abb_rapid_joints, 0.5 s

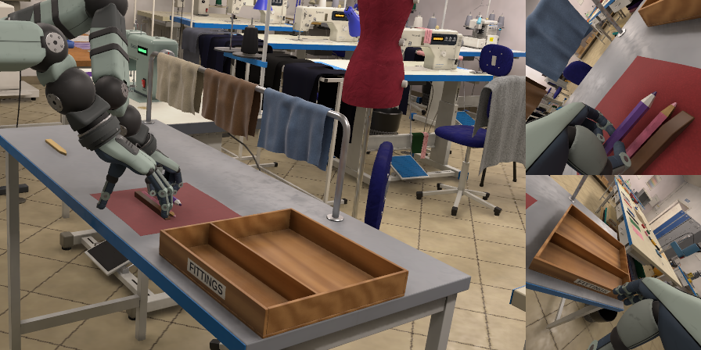R joints 150 67 40 122 61 7 -41, 471 -324 973, 0 0 -100, 100 0 0, 81, tips 13 -10 103, 18 89 104, 3 90 105, -11 90 102. L joints 120 -3 43 108 63 9 47, 489 94 839, -1 -1 -100, -84 -54 1, 4, tips 15 -27 90, 15 -49 91, 5 -38 54, -9 -36 48. Torso joints 681. Base. Camera 584 -1333 1354, 8 95 -30, 99 -5 9
T_ROB_R: MoveAbsJ [150.0,66.9,39.9,121.9,60.7,7.0,-40.8], vmax, fine, tool0;
T_ROB_R: g_MoveTo 80.6;
T_ROB_R: Set_thumb [12.5,-10.3,103.3];
T_ROB_R: Set_index [17.8,89.0,104.3];
T_ROB_R: Set_middle [3.3,89.6,105.3];
T_ROB_R: Set_ring [-10.6,89.9,102.2];
T_ROB_L: MoveAbsJ [119.9,-3.0,43.4,107.9,63.5,9.2,46.9], vmax, fine, tool0;
T_ROB_L: g_MoveTo 4.0;
T_ROB_L: Set_thumb [14.8,-26.8,90.2];
T_ROB_L: Set_index [15.3,-49.0,91.1];
T_ROB_L: Set_middle [5.4,-37.7,54.2];
T_ROB_L: Set_ring [-8.6,-35.7,48.3];
Set_torso [681.3];
Set_base [0.0,0.0,0.0];

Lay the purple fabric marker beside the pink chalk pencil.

T_ROB_L: MoveAbsJ [118.6,-3.4,44.0,107.0,64.5,9.8,46.4], vmax, fine, tool0;
T_ROB_L: g_MoveTo 0.4;
T_ROB_L: Set_thumb [15.3,-30.4,88.7];
T_ROB_L: Set_index [15.7,-46.4,90.6];
T_ROB_L: Set_middle [5.4,-37.8,54.2];
T_ROB_L: Set_ring [-8.5,-35.3,48.7];
Set_base [0.0,-0.1,0.0];
